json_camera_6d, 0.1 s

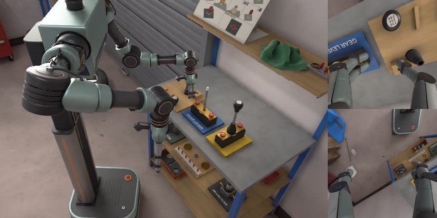R -17 149 979, -2 74 68, 3 -68 74, 126, tips 0 -75 146, 12 74 147, -12 74 147. L 154 -100 1651, 5 73 69, -17 -67 72, 60, tips 0 39 145, 12 -38 147, -12 -38 146. Base. Camera 1152, 2 -74 -68
{"right": {"position": [-0.017, 0.149, 0.979], "rotation": [-0.999, -0.037, 0.012, 0.034, -0.676, 0.736], "gripper": 0.126, "thumb": [0.000, -0.075, 0.146], "index": [0.012, 0.074, 0.147], "middle": [-0.012, 0.074, 0.147]}, "left": {"position": [0.154, -0.100, 1.651], "rotation": [-0.984, 0.152, -0.092, -0.171, -0.670, 0.722], "gripper": 0.060, "thumb": [0.000, 0.039, 0.145], "index": [0.012, -0.038, 0.147], "middle": [-0.012, -0.038, 0.146]}, "base": [0.000, 0.000, 0.000]}

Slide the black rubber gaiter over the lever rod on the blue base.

{"right": {"position": [-0.017, 0.149, 0.979], "rotation": [-0.999, -0.037, 0.012, 0.034, -0.676, 0.736], "gripper": 0.126, "thumb": [0.000, -0.075, 0.146], "index": [0.012, 0.074, 0.147], "middle": [-0.012, 0.074, 0.147]}, "left": {"position": [0.142, -0.109, 1.666], "rotation": [-0.810, 0.393, -0.435, -0.587, -0.552, 0.592], "gripper": 0.060, "thumb": [0.000, 0.039, 0.146], "index": [0.012, -0.039, 0.147], "middle": [-0.012, -0.038, 0.147]}, "base": [0.000, 0.000, 0.000]}
